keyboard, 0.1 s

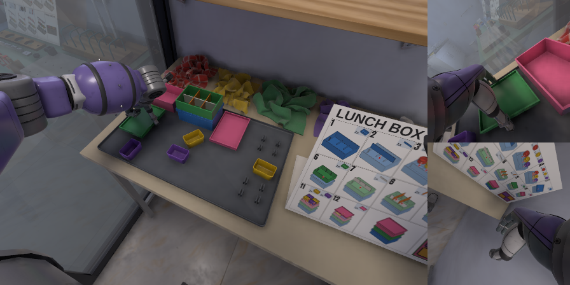R 327 285 -8, -9 55 -83, 68 64 36, 46, tips 15 16 124, 21 78 125, 4 78 125, -12 79 122. L -256 537 504, 0 100 0, 90 0 -44, 71, tips 15 12 123, 16 -105 124, 6 -44 74, -10 -40 66. Base. Head 24 54. Camera 566, 0 81 59, 100 0 0

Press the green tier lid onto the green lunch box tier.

R> x1 L> d1 f2 x1
